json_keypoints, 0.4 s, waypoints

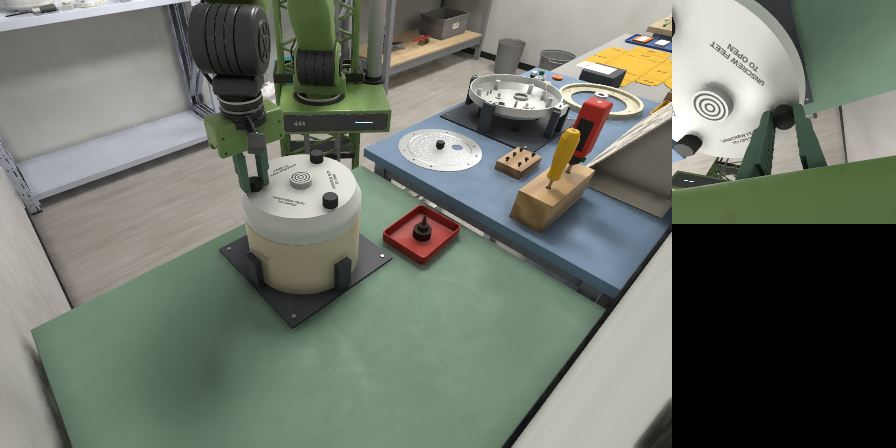R 775 -123 177, 0 0 -100, 55 -83 0, 24. Base. Camera 1347 -14 585, -75 4 -66, 5 100 0
{"arm": {"points": [775.1, -123.5, 297.5, 762.7, -105.0, 177.5, 787.3, -141.8, 177.4]}, "base": [0.0, 0.0, 0.000]}

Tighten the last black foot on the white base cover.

{"arm": {"points": [774.9, -123.5, 297.5, 776.3, -106.1, 177.5, 773.6, -140.6, 177.4]}, "base": [0.1, -0.1, 0.000]}
